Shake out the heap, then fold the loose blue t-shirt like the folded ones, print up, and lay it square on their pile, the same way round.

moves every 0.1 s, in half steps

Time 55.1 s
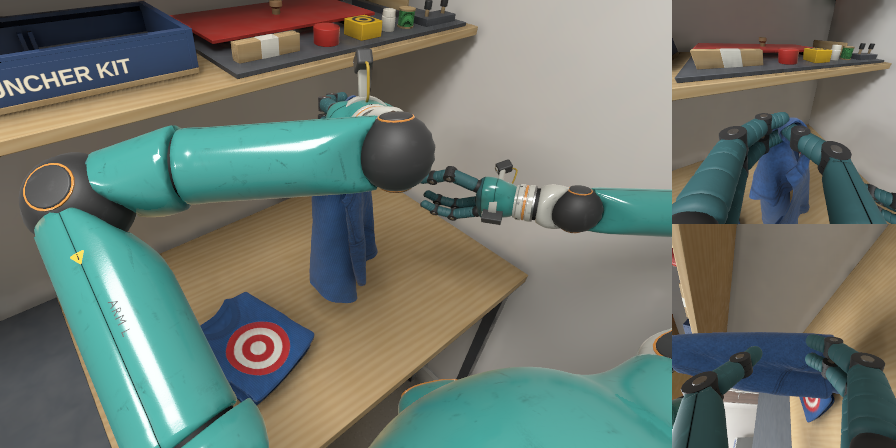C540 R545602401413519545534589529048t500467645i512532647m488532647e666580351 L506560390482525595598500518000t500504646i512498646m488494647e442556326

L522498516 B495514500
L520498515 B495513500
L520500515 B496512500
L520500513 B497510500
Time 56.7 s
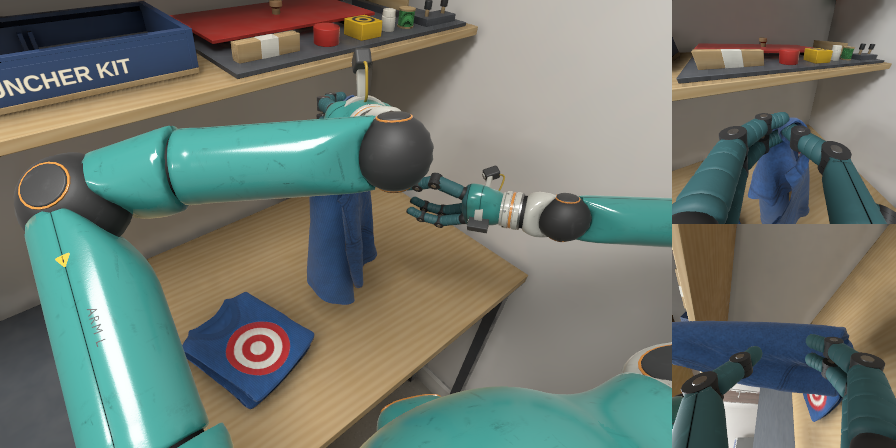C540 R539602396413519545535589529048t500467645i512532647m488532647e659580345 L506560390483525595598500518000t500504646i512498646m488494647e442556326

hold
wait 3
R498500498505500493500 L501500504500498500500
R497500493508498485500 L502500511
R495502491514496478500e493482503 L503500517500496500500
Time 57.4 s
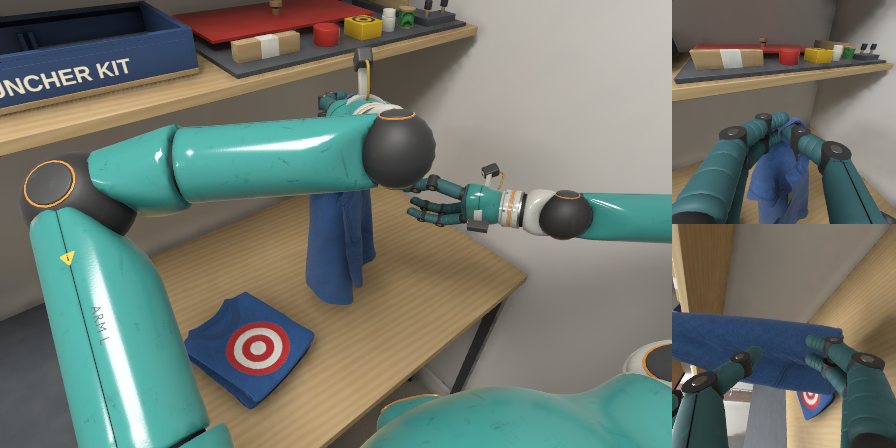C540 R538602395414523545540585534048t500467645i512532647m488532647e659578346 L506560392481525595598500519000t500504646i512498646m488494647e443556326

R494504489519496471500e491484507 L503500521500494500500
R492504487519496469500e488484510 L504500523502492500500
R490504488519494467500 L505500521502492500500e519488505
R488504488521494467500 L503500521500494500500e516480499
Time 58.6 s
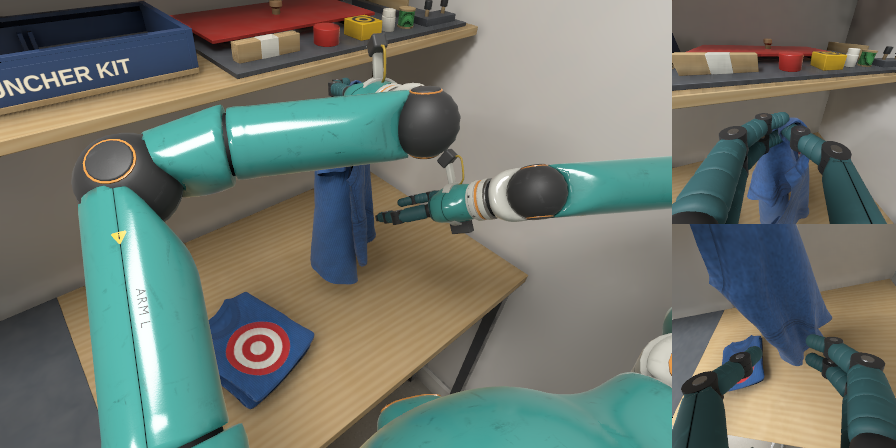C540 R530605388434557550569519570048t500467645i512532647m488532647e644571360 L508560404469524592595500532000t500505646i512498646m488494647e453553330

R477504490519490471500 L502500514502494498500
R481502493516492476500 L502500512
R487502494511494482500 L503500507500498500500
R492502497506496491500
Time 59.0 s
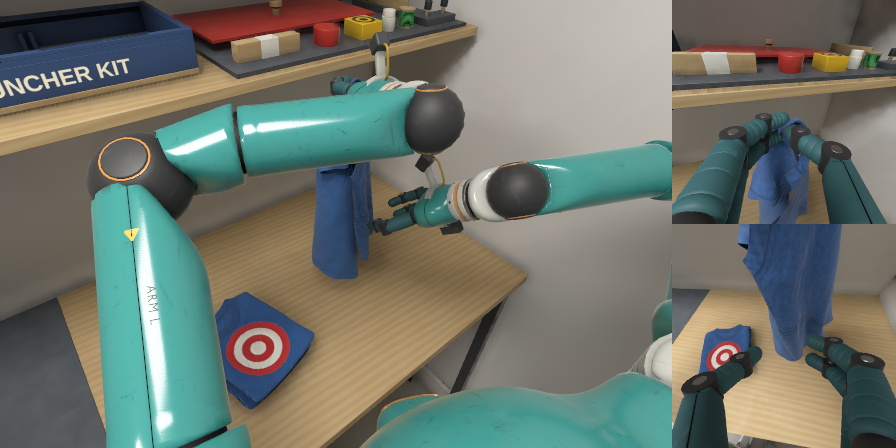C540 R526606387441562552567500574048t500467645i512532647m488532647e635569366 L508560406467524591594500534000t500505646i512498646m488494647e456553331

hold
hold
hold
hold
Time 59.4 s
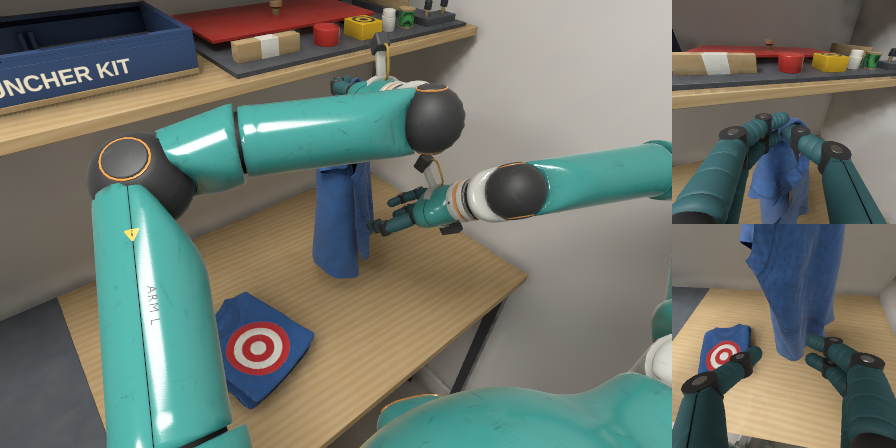C540 R526606387441562552567500575048t500467645i512532647m488532647e634569366 L508560406467524591594500534000t500505646i512498646m488494647e456553331

hold
R500498498
hold
R500498498
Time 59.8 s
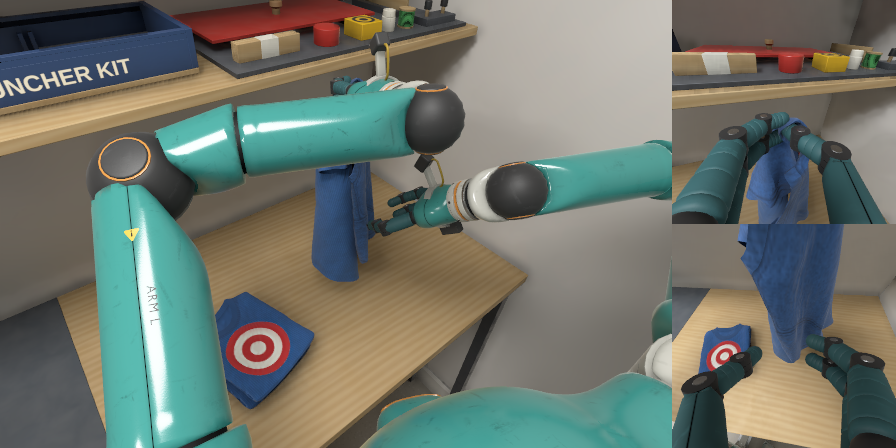C540 R526606387441562552567500575048t500467645i512532647m488532647e634569366 L508560406467524591594500534000t500505646i512498646m488494647e456553331

hold
hold
hold
hold
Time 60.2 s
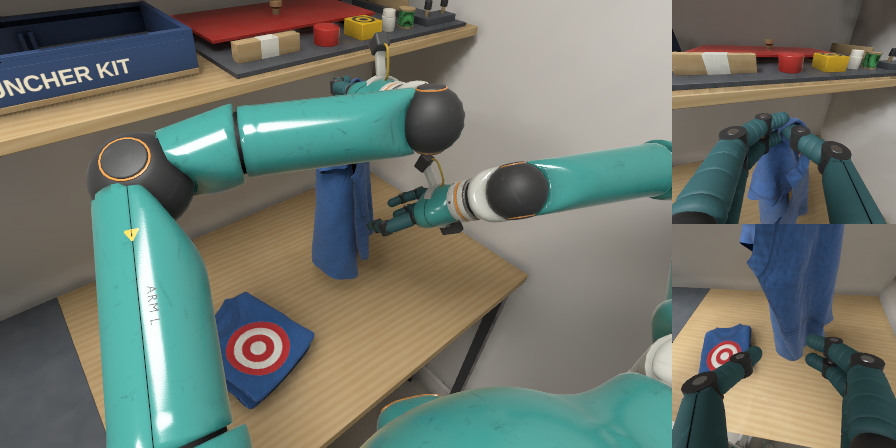C540 R526606387441562552567500575048t500467645i512532647m488532647e634569366 L508560406467524591594500534000t500505646i512498646m488494647e456553331

hold
hold
hold
hold
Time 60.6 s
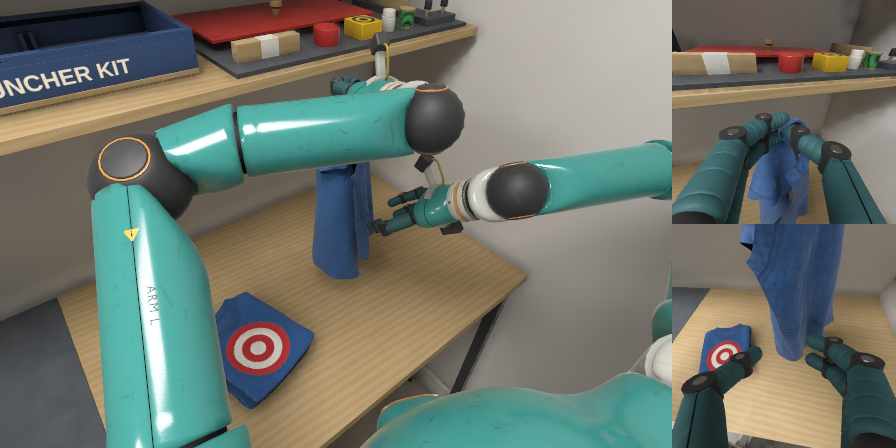C540 R526606387441562552567500575048t500467645i512532647m488532647e634569366 L508560406467524591594500534000t500505646i512498646m488494647e456553331

hold
hold
hold
R495502505
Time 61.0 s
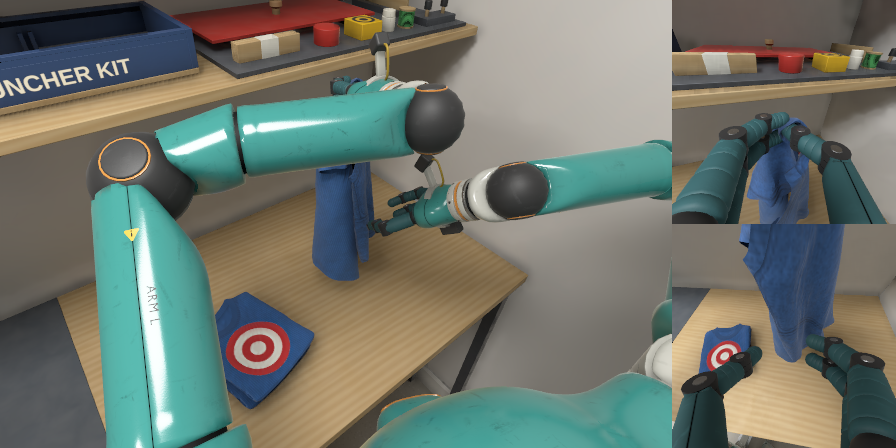C540 R526606387441562552567500575048t500467645i512532647m488532647e634569366 L508560406467524591594500534000t500505646i512498646m488494647e456553331

R488506510500502500500
R481512515502504500500
R478514521502504502500
R478514523502504502500e477506515
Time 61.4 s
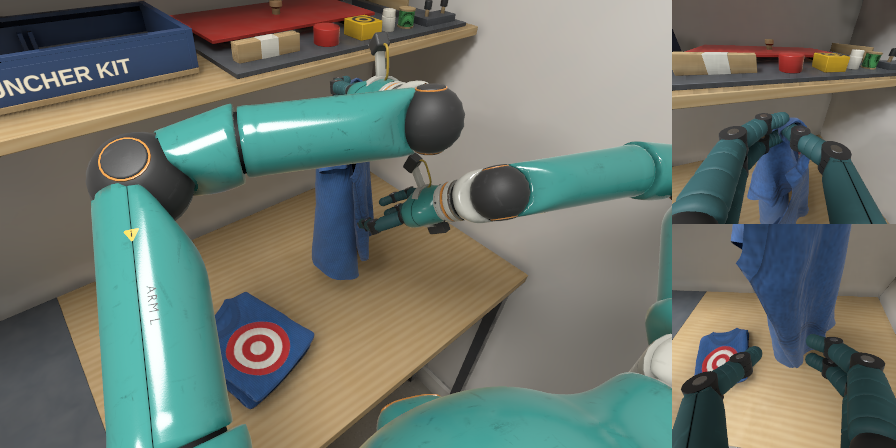C540 R522608391442561554568500573048t500467645i512532647m488532647e630571369 L508560406467524591594500534000t500505646i512498646m488494647e456553331

R478514523502504502500
R478514523502506502500 L500498500
R478516523502506500500
R483514520502504500500
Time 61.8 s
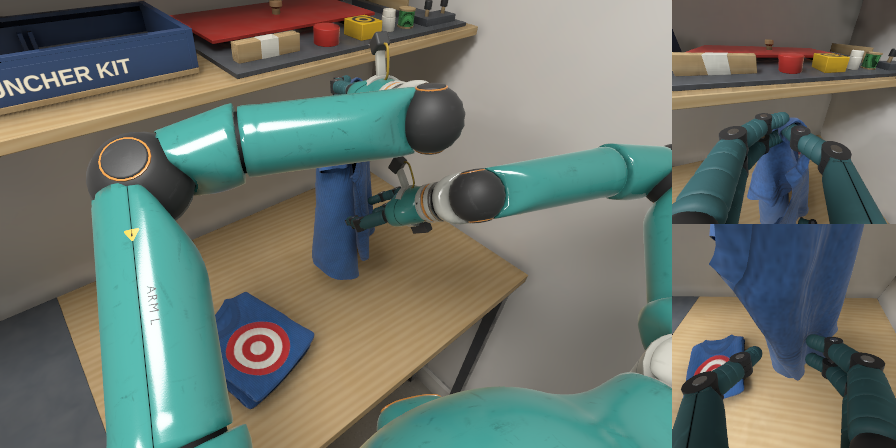C540 R517612396444560557571500570048t500467645i512532647m488532647e624573372 L508560406467524591594500534000t500505646i512498646m488494647e456553331

R490510515
R495504507
hold
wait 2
Rt500505500i500495500m500495500
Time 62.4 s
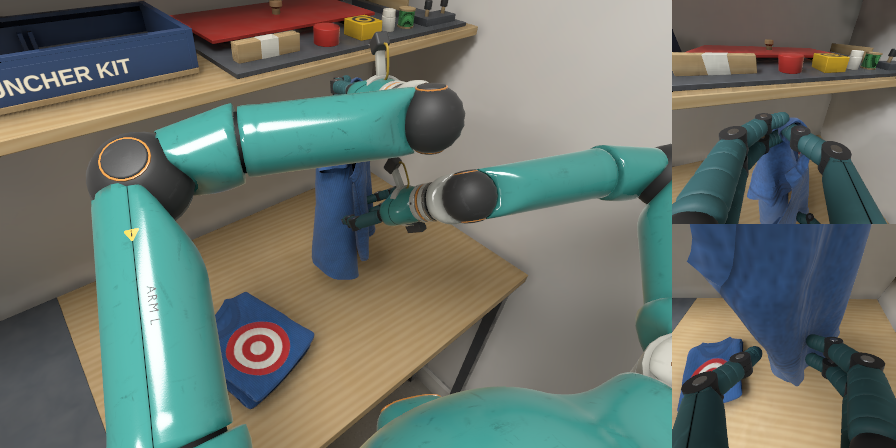C540 R516612397444559558571500570047t500467645i512532647m488532647e623574373 L508560406467524591594500534000t500505646i512498646m488494647e456553331

hold
Ri500495500m500495500
Rt500505500i500495500m500495500
Ri500495500m500495500
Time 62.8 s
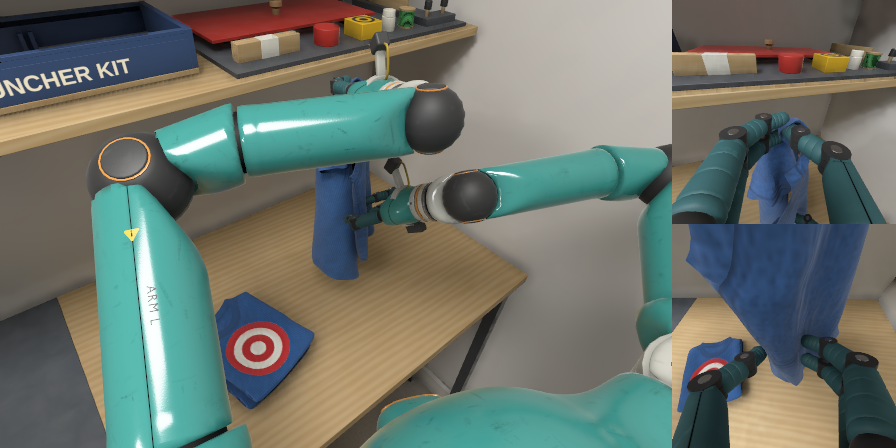C540 R516612397444559558571500570035t500473645i512526647m488525646e623574373 L508560406467524591594500534000t500505646i512498646m488494647e456553331

Rt500504500i500495500m500495500
Rt500504500i500495500m500495500
Rt500504500i500495500m500495500
Rt500504500i500495500m500495500
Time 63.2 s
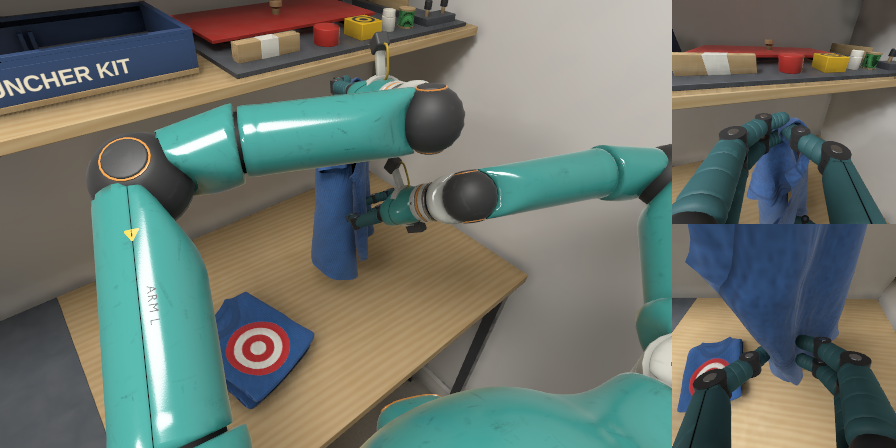C540 R516612397444559558571500570025t500478645i512520647m488520646e623574373 L508560406467524591594500534000t500505646i512498646m488494647e456553331

Rt500504500i500495500m500495500
Rt500504500i500495500m500495500
Rt500504500i500495500m500495500
Rt500504500i500495500m500495500
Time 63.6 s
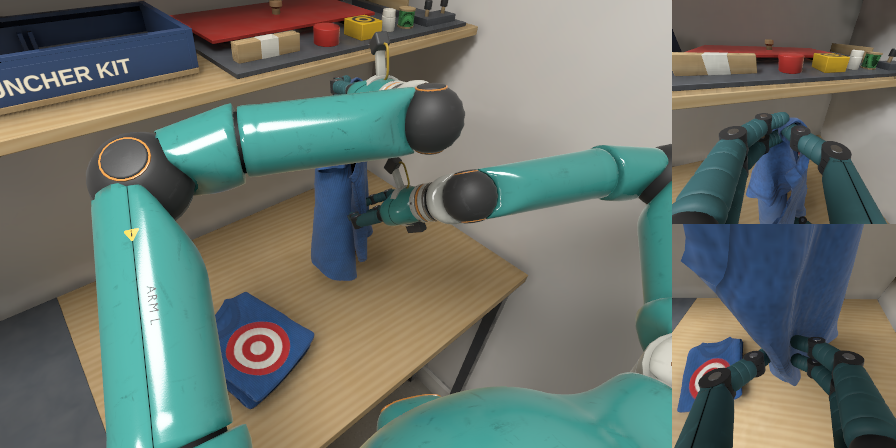C540 R516612397444559558571500570014t500483645i512514647m488514647e623574373 L508560406467524591594500534000t500505646i512498646m488494647e456553331

Rt500504500i500495500m500495500
Rt500504500i500495500m500495500
Rt500504500i500495500m500495500
Rt500504500i500495500m500495500
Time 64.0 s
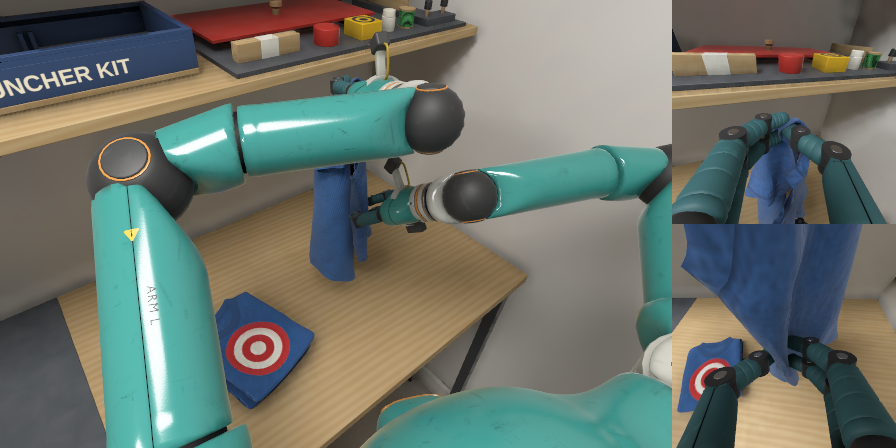C540 R516612397444559558571500570004t500487645i512509647m488508647e623574373 L508560406467524591594500534000t500505646i512498646m488494647e456553331

Rt500504500i500494500m500495500
Rt500504500i500494500m500495500
Rt500504500i500494500m500495500
Rt500505500i500495499m500495499
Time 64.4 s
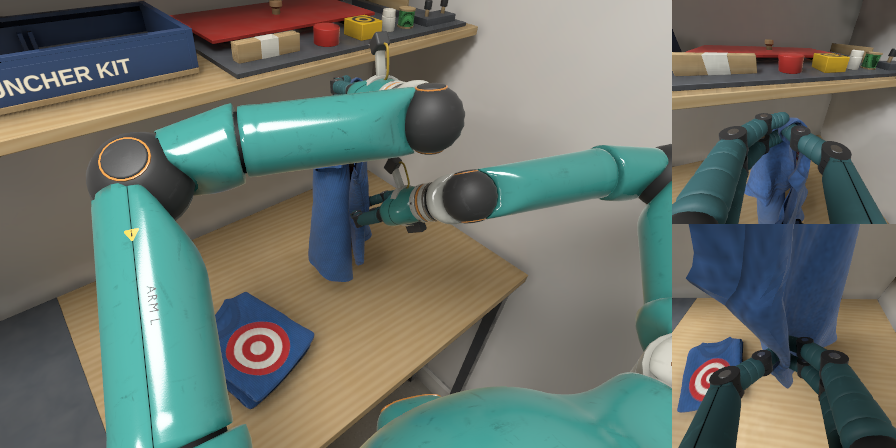C540 R516612397444559558571500570000t500490646i512504648m488504647e623574373 L508560406467524591594500534000t500505646i512498646m488494647e456553331

Rt500506500m500495499
Rt500507497i500493497m500494497
Rt500519490i500482492m500484492
Rt500529481i500474485m500475486
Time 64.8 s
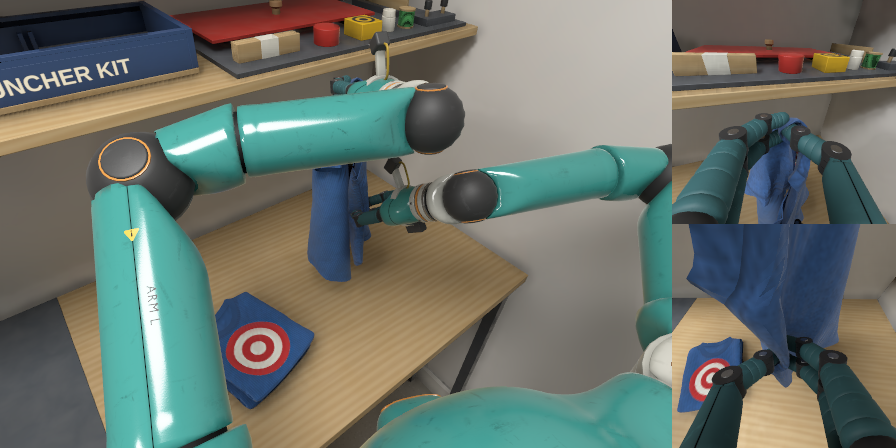C540 R516612397444559558571500570000t500491646i512504648m488503647e623574373 L508560406467524591594500534000t500505646i512498646m488494647e456553331

Rt500533478i500472483m500473484
Ri500472483
Rt500531479
hold
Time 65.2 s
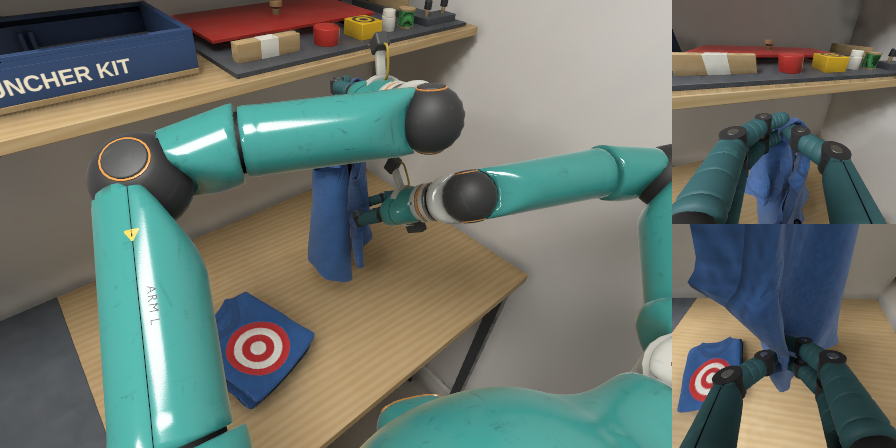C540 R516612397444559558571500570000t500492646i512503648m488501646e623574373 L508560406467524591594500534000t500505646i512498646m488494647e456553331

R500502500
hold
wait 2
R498500502
R500500502500502500500
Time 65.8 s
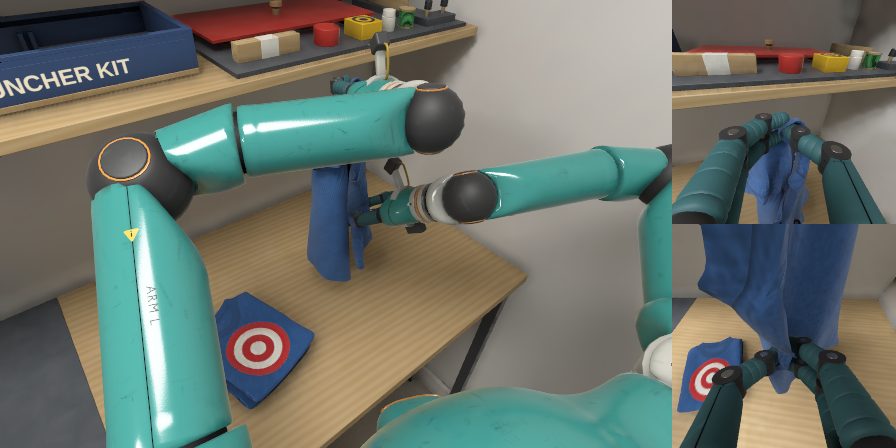C540 R516613397444559558571500570000t500492645i512503647m488500646e623574373 L508560406467524591594500534000t500505646i512498646m488494647e456553331

hold
R498500500
hold
L500500500
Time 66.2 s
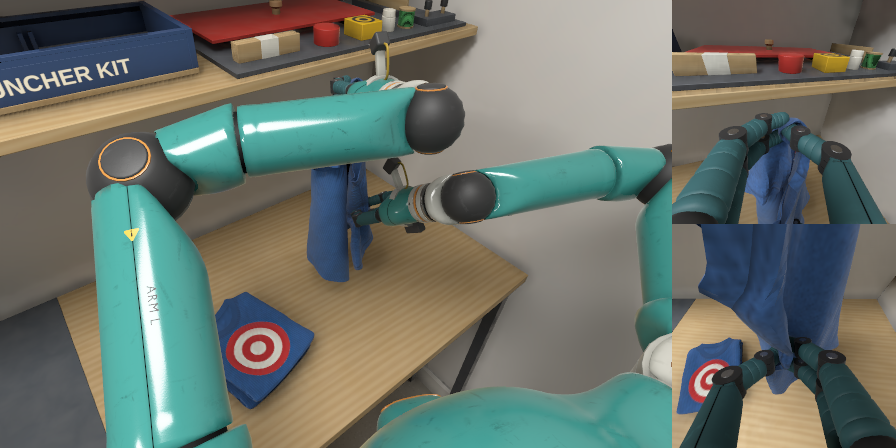C540 R516613398444559558572500570000t500492645i512502647m488500646e622574374 L508560406467524591594500534000t500505646i512498646m488494647e456553331

hold
hold
hold
R500500500
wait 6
R500502500
hold
hold
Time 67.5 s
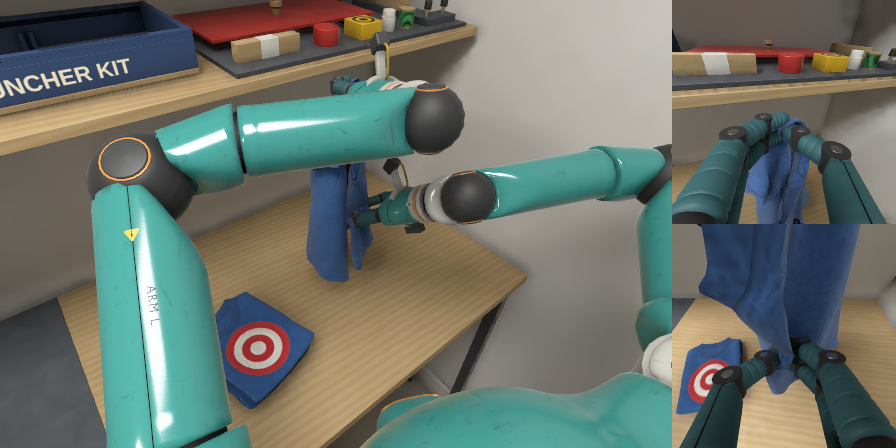C540 R516613398444559558572500570000t500492646i512502647m488500646e622574374 L508560406467524591594500534000t500505646i512498646m488494647e456553331

hold
hold
R512494512504498499500 L500500500497500504500
R524490526509498497500 L500500500497502506500
R538484540515498494500 L500502498496504510500
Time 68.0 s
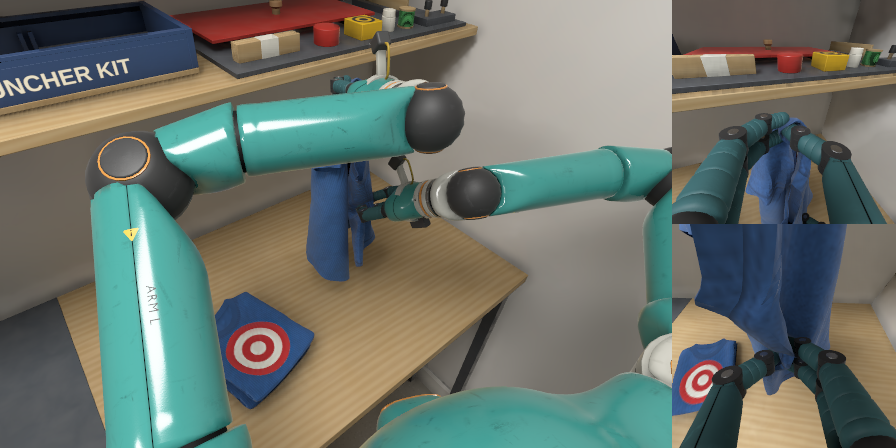C540 R519611401444557560571496570000t500492646i512502647m488500646e625574372 L508560406467524591594503533000t500505646i512498645m488494647e456553331

R545478550519496493500 L498504498496504512500
R546472552520496491500 L498504498496504512500
R545470550520496491500e537482473 L500504498496506514500
R541468545522496489500 L501506496493506517500
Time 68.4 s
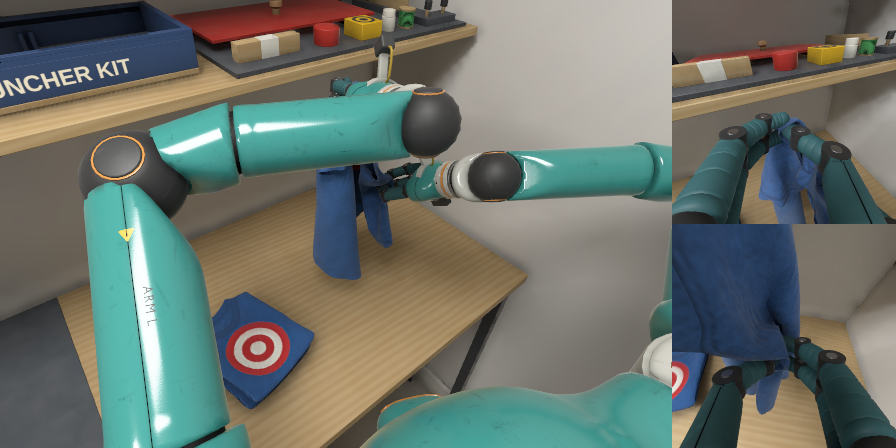C540 R529605413446552567568480571000t500492646i512501647m488500646e634572367 L508561406468524592595514529000t500504646i512498645m488494647e455552330

R538466540525496486500 L501506496493508519500
R534462538525496484500 L503504496492508523500
R533462538525496484500 L500508498492508525500
R531458535527496484500 L500510498492510525500
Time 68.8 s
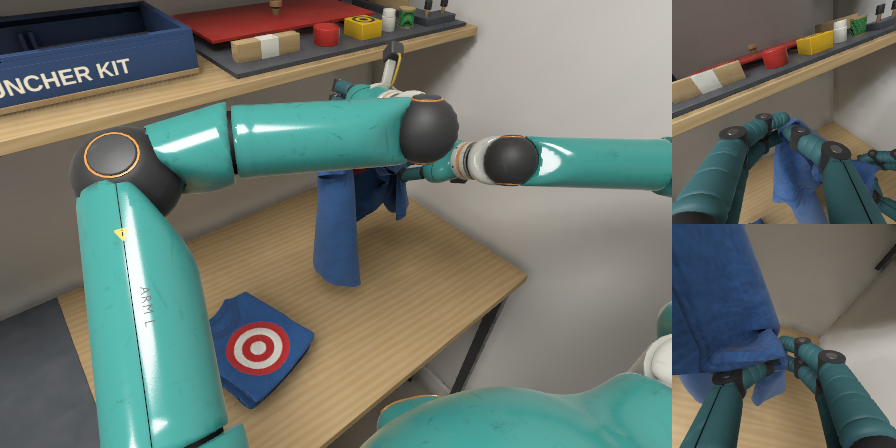C540 R537597421449545574562459567000t500492646i512501647m488500646e639569363 L508562405470524592592532522000t500504646i512498645m488494647e454551329

R529456533527496482500 L500510498492510525500
R526456528525496482500 L501508496492510525500
R525458524525496482500 L501508496492510525500
R521456524525496482500 L502508498492510527500
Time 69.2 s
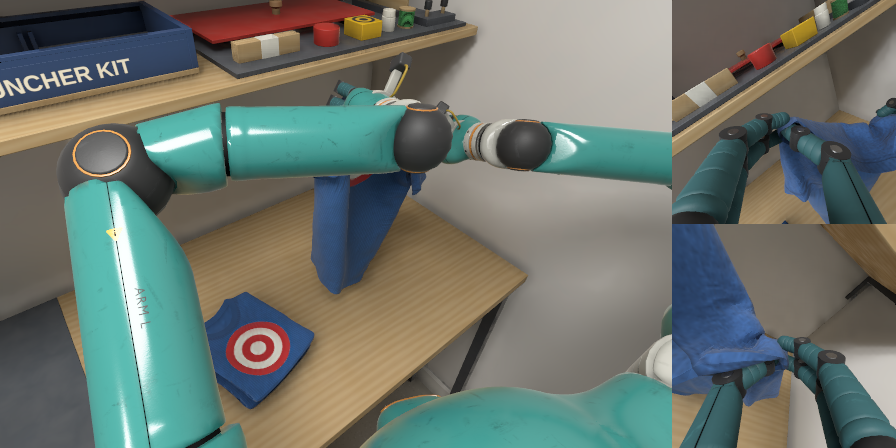C540 R543587427453536580553439559000t500492645i512501647m488500646e642568360 L509564404472524593586550513000t500504646i512498645m488494647e453549327

R519458521523496481500 L502508498492510527500
R516460517519496481500 L500508498492510527500
R516460517519496481500 L501510496492510527500
R514460516519496481500 L501510496491510529500
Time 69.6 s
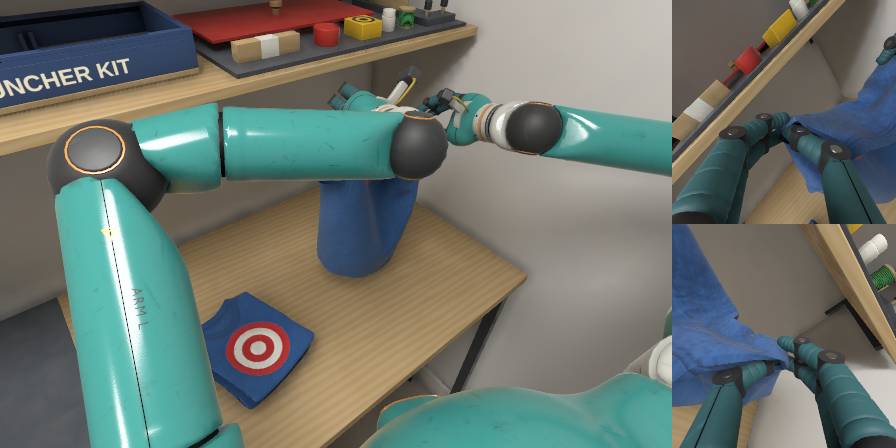C540 R546578431455531584541424550000t500492645i512501647m488500646e643566358 L509566404475524594574567503000t500504646i512498645m488494647e452548326

R514462514517496480500e501486492 L500508498491512529500
R512462512517496480500e502482490 L500508498493512529500
R509464509517496482500 L501508496494510527500
R505472507514498486500 L500508498493508521500
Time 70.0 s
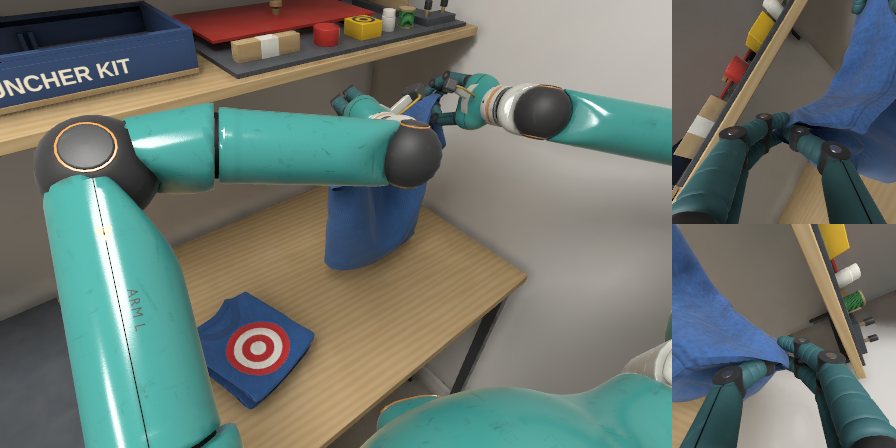C540 R549570434456526586529413541000t500492645i512501646m488500646e643563357 L509568403477524594558581493000t500504645i512498645m488494647e451546324

R503478505512500490500 L500504500496506515500
R502488500507500493500
L500500498499500504500
R500500500
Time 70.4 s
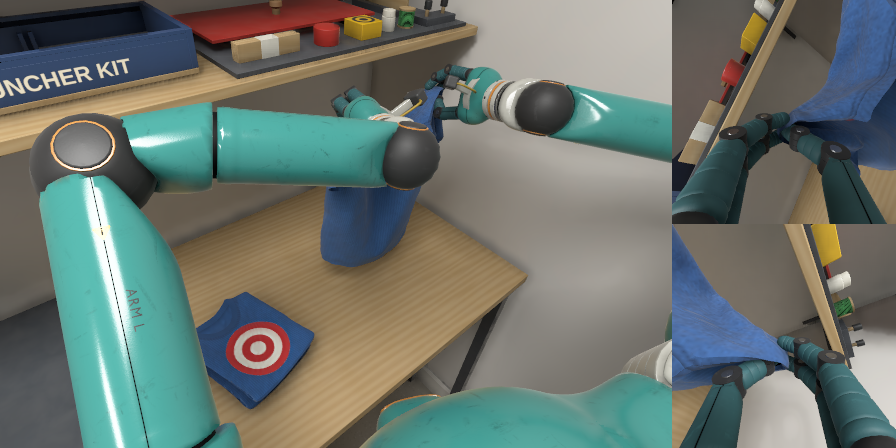C540 R549568434458524587525410537000t500492646i512501646m488500646e643562357 L509568403478524594553584491000t500504645i512498645m488494647e451545324

L502500500
hold
hold
hold
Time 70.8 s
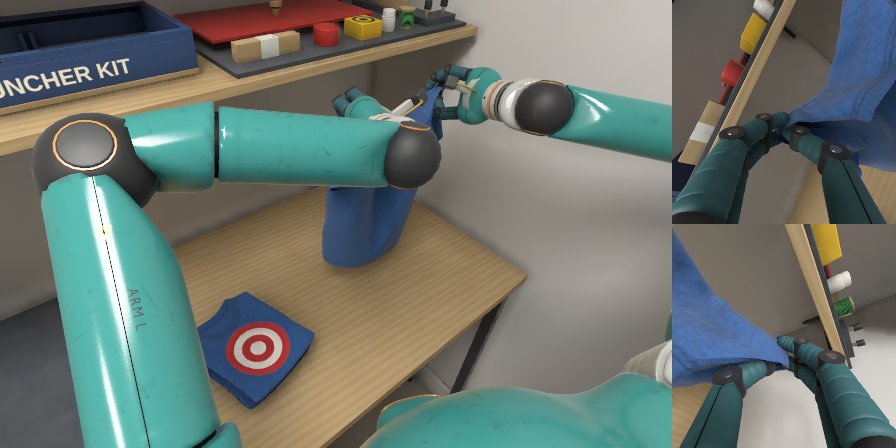C540 R549568434458524587525411537000t500492646i512501646m488500646e643562357 L509569403477524594553584491000t500504646i512498645m488494647e451545324

R496466497 L504466503
R495438495 L506436503
R495452493 L504450501
R501502496 L502502498
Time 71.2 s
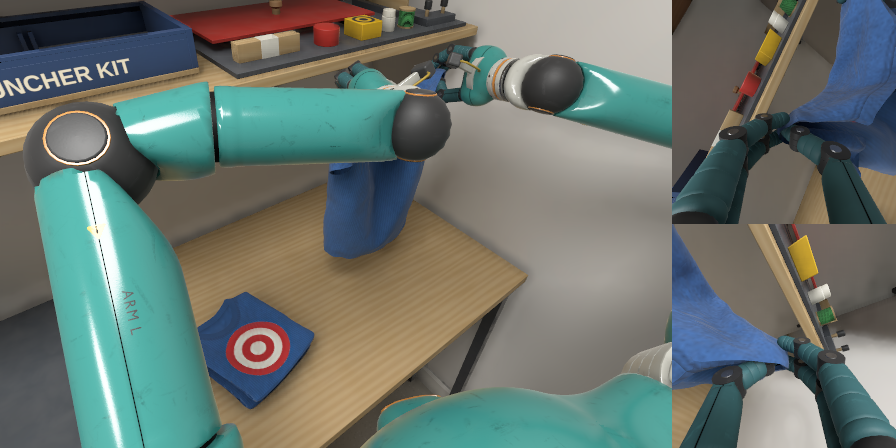C540 R548560433457524587525411537000t500492646i512501646m488500646e641560357 L510560403477524594553584491000t500504646i512498645m488494647e453542322

R507600497 L507602497e504530525
R511678492 L509678491
R510640489 L507638491
R503532494 L503532496
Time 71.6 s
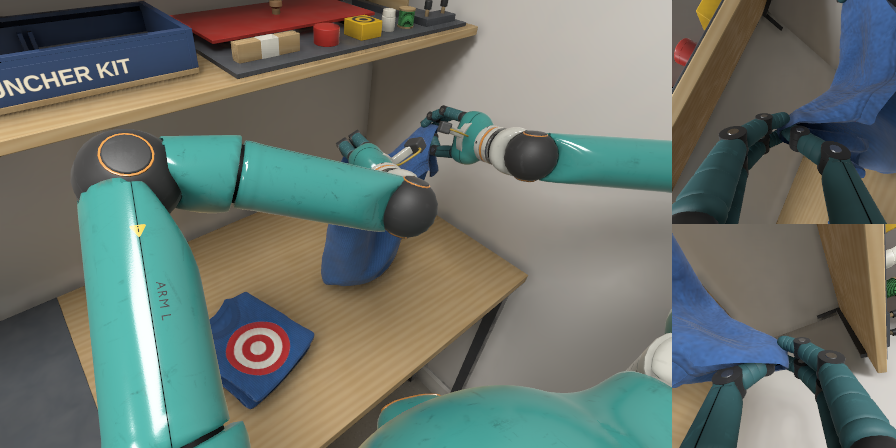C540 R550586432457524587525411537000t500492646i512501646m488500646e645568357 L512586402478524594553584491000t500504646i512498645m488494647e454552329

R493396505e489462492 L493400503
R488322512e473436494 L489322508
R489362504 L491362505
R496472499 L498470502
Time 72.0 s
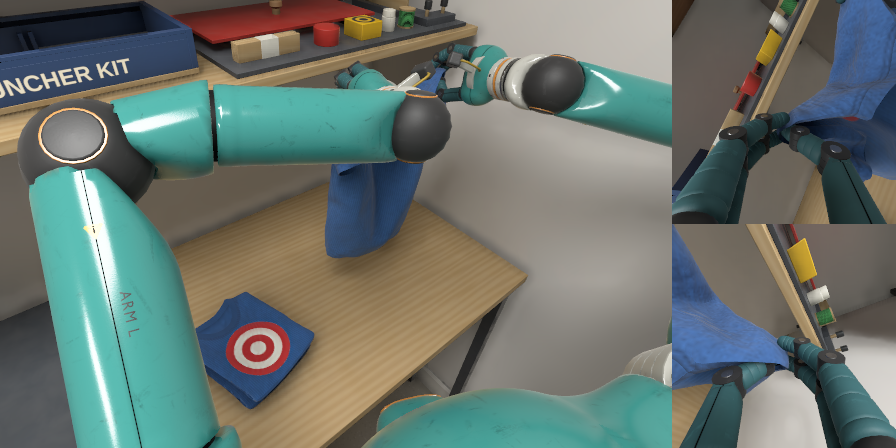C540 R548559433457524587525411537000t500492646i512501646m488500646e641559356 L510560403478524594553584491000t500504645i512498645m488495647e453541321

R508604499 L506604501
R513678492 L511678494
R510638489 L509638491
R501538494 L503538494
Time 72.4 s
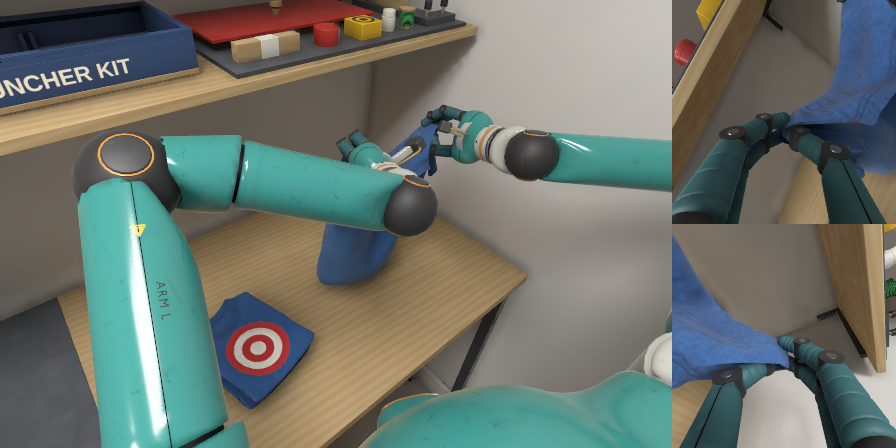C540 R550585432457524587525410537000t500492646i512501646m488500646e645568357 L512586402478524594553584491000t500504645i512498645m488495647e454552329

R497448506e495474493 L492450501
R494408515e486464496 L483408505
R494428513 L487428506
R497478506 L495476503
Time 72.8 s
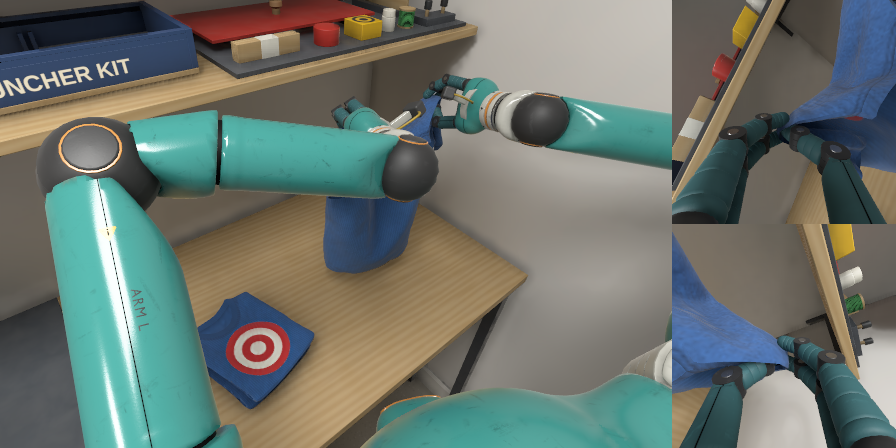C540 R549572434457524587525411537000t500492646i512501646m488500646e643563357 L509572403477524594553584491000t500504646i512498645m488495647e452547325

hold
hold
hold
hold
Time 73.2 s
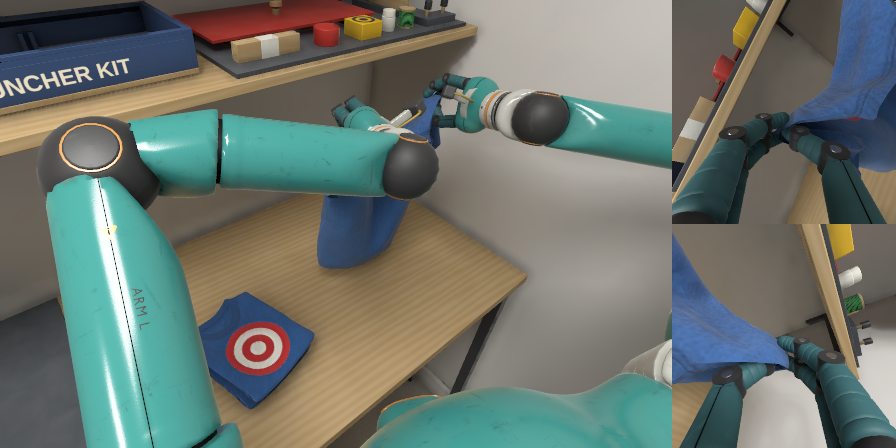C540 R549572434457524587525411537000t500492646i512501646m488500646e643563357 L509572403478524594553584491000t500504645i512498645m488495647e451547325

R500500500
hold
hold
hold
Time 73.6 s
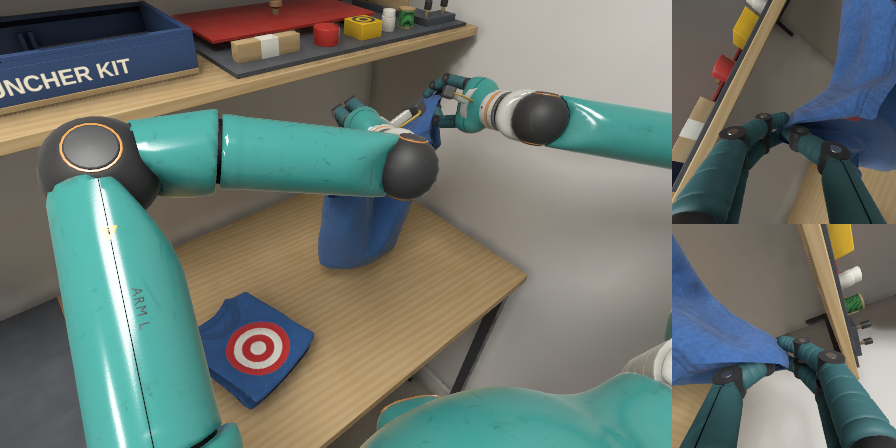C540 R549572434457524587525411537000t500492646i512501646m488500646e643563357 L509572403477524594553584491000t500504645i512498645m488495647e451547325

hold
hold
hold
hold
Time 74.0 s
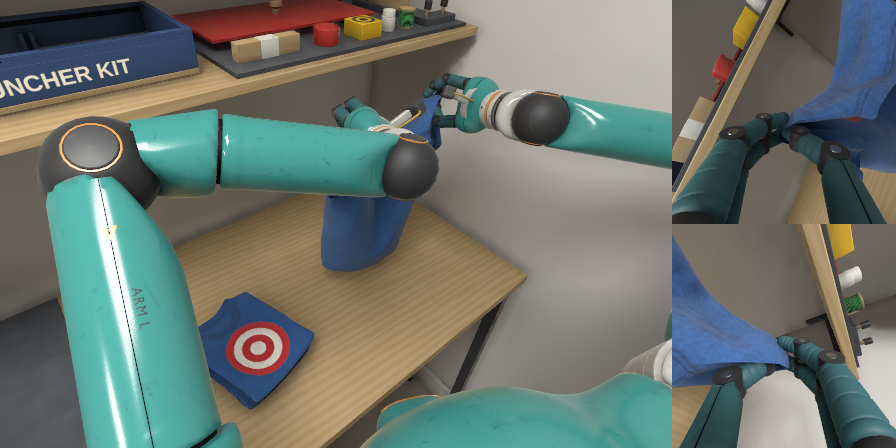C540 R549572434457524587525411537000t500492646i512501646m488500646e643563357 L509572403477524594553584491000t500503645i512498645m488495647e451547325

hold
hold
hold
hold
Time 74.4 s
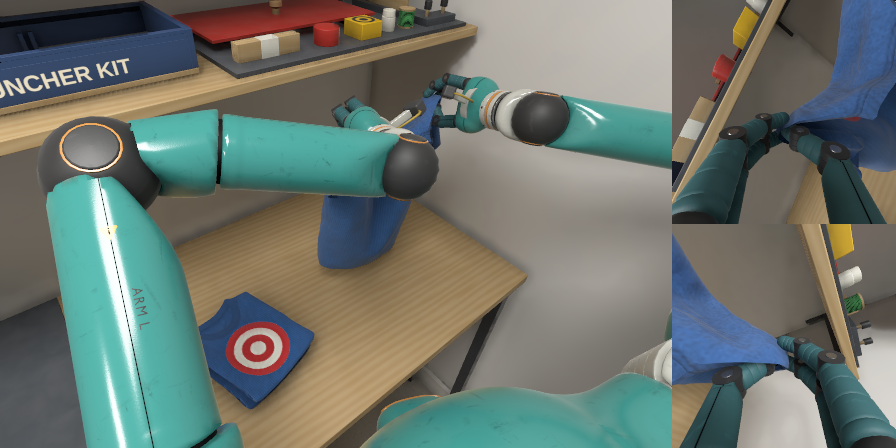C540 R549572434457524587525411537000t500492646i512501646m488500646e643563357 L509572403477524594553584491000t500503645i512498645m488495647e451547325

hold
hold
hold
hold
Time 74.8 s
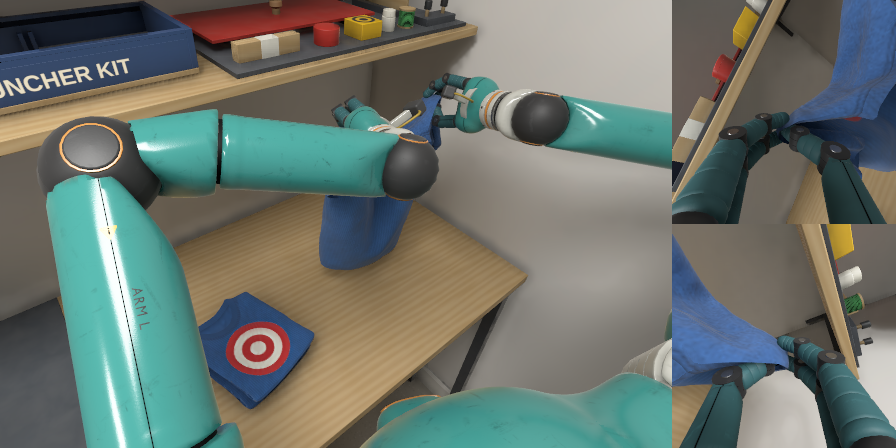C540 R549572434457524587525411537000t500492646i512501646m488500646e643563357 L509572403477524594553584491000t500503645i512498645m488495647e451547325

hold
hold
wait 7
R497504506502500500500 L495502503502502502500
R494508513504502501500 L489506508503502507500
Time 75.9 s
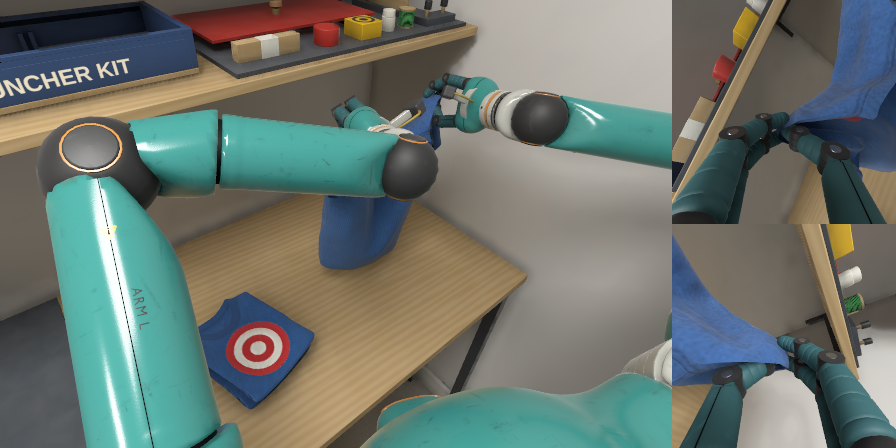C540 R549572434457523587525410536000t500492646i512501646m488500646e643563357 L509572403478524595553585491000t500503645i512498645m488495647e451547325

R491514521506506499500 L481514515504502513500
R490514527510508500500 L477516519504502515500
R487516530510508500500 L475516518505502517500
R489516529510508500500 L475514518505502517500
